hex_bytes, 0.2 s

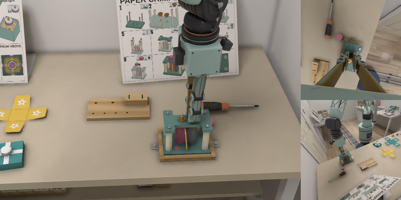R 115 737 852, 0 100 0, 16 0 -99, 14. Base. Camera 869, 0 63 77, 100 0 0

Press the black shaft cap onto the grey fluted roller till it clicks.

8017FF80D800800800DC5800800800
